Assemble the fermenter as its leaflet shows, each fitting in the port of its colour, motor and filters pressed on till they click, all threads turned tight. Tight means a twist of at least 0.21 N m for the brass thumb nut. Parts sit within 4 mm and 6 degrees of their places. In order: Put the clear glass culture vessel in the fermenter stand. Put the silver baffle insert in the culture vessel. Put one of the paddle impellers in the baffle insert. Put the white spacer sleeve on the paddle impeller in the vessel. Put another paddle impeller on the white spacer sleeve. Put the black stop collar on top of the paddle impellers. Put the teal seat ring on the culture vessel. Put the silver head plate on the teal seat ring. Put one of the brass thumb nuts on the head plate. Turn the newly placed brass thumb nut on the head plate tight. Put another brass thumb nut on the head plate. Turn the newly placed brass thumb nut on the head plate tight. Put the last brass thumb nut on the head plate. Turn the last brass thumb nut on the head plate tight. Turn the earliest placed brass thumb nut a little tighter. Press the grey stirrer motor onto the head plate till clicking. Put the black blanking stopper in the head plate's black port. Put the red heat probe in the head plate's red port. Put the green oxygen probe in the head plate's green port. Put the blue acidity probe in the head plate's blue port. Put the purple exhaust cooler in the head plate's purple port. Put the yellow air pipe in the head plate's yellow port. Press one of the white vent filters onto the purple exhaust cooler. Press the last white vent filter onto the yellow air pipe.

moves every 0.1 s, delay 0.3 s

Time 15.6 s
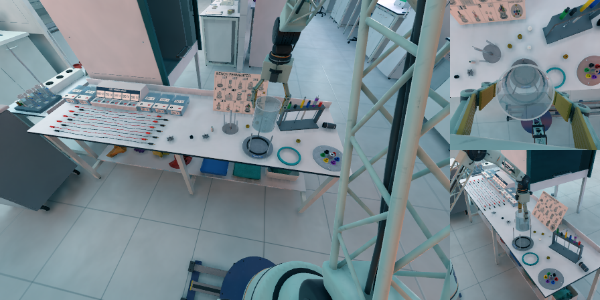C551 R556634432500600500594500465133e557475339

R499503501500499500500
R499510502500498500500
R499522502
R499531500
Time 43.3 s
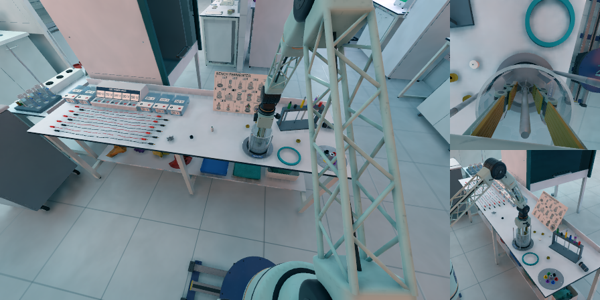C551 R556700433500600500486500401045e556514373

R500500500500500500510
R500500500500500500509
hold
hold
hold
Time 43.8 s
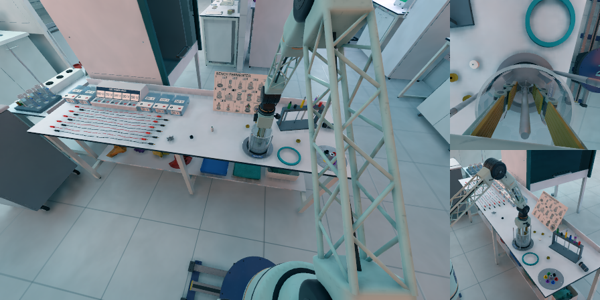C551 R556700433500600500486500401051e556514373

hold
R500494500
R500485500
R500471500
R500460500
R500450500
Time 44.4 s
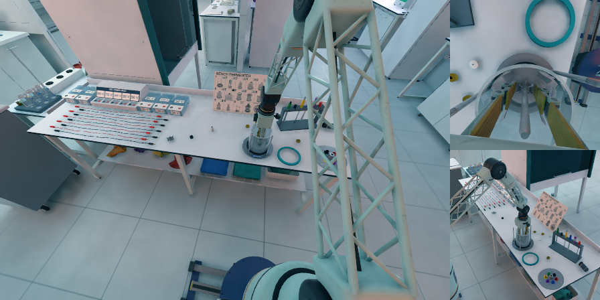C551 R556700433500600500486500401054e556513372

R500445500
R499444500
R497446502
R489454506
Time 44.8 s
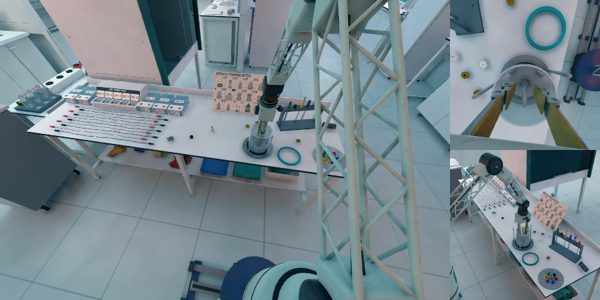C551 R556684433500600501486501401054e556502365

R478465512498500500497
R464482519
R454495524
R449507525
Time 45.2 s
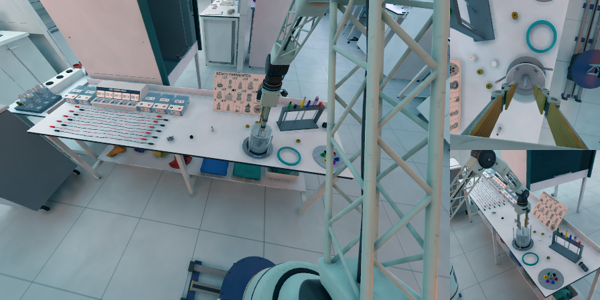C551 R554662434499600501486501401054e555489354

R449513526500500500500
R450517525
R451520524501500501497
R451522524
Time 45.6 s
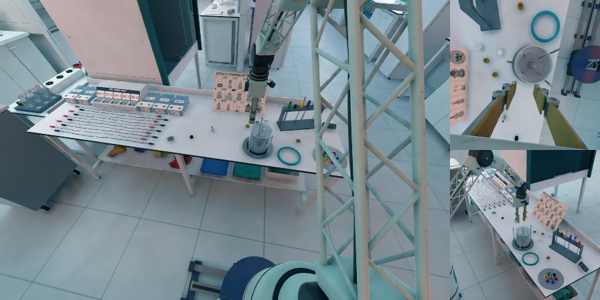C551 R537658442500600499486499401051e545493356

R451524524501500501496
R452525524
R453526524
R453526524
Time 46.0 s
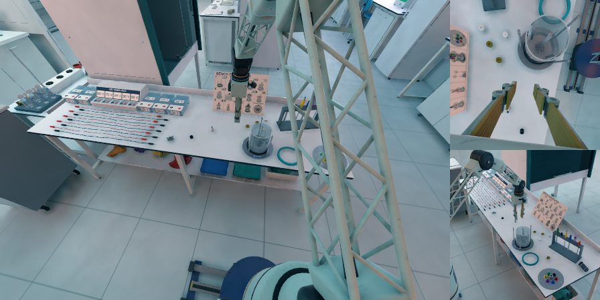C551 R517665451501600498486498401051e533504364

R453528523
R455530523
R457532521502500501497
R463535519
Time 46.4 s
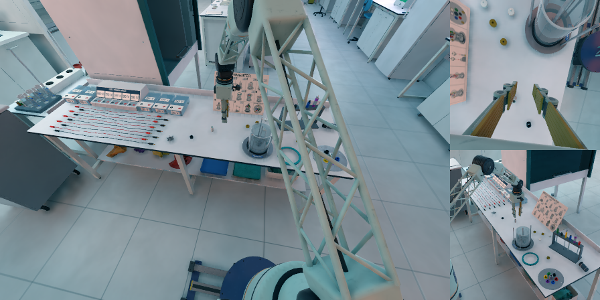C551 R498675461501600497486498401047e521520371

R470536515
R482529509
R492520504
R498510501
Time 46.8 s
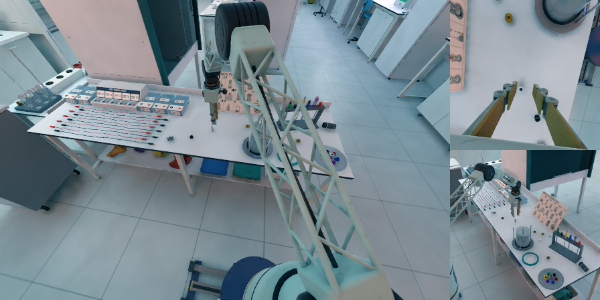C551 R480687469502600497486497401046e510538378

hold
hold
hold
R500505500
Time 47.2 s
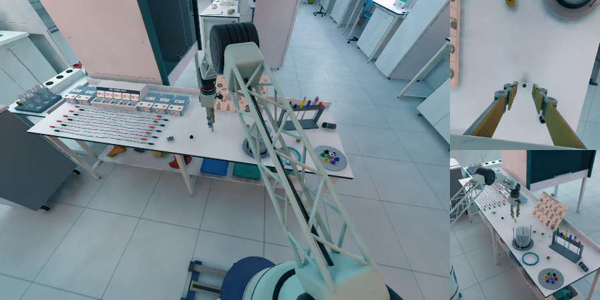C551 R476696472501600498486498401044e507546380

R500512500501500500500
R499522501
R499527501501500501500
R500524500
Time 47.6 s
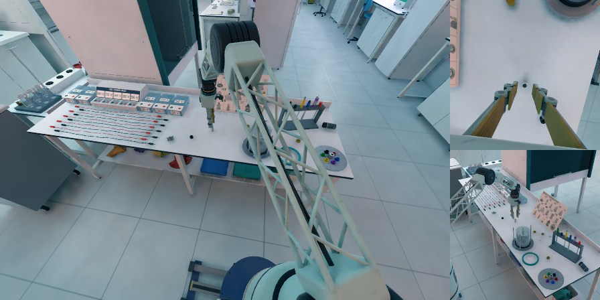C551 R476697472500600499486499401044e507546380

R500515500
R500506500
R500503500501500500500
hold
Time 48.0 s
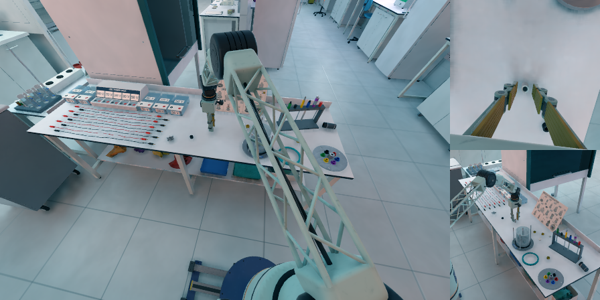C551 R476706472500600500486500401044e506552381

hold
R500501500500500500460
R500501500500500500460
R500500500500500500460
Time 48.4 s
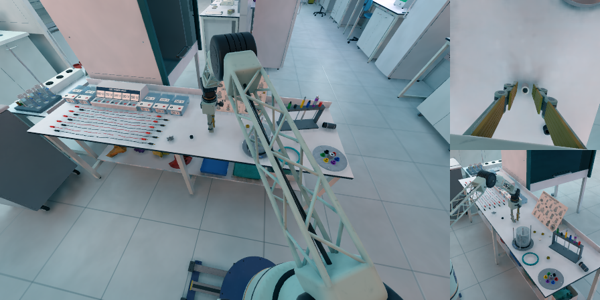C551 R475708472500600501486501401044e506553382

R500500500500500500468
hold
hold
hold
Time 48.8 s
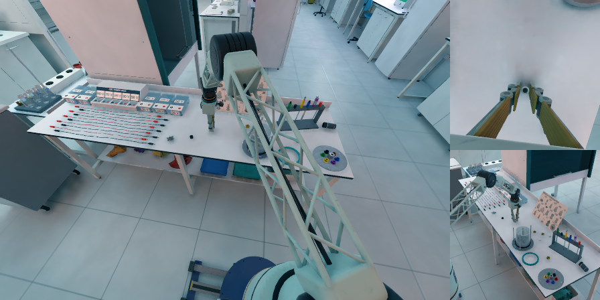C551 R475708472500600501486501401020e506553382

hold
R500494500
R501486499
R507474496
R515466493
R526462487
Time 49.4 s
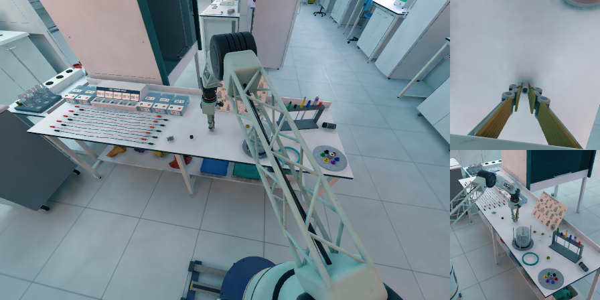C551 R475708472500600501486501401019e506552382

R535464483
R541468480
R542470479
R543472478
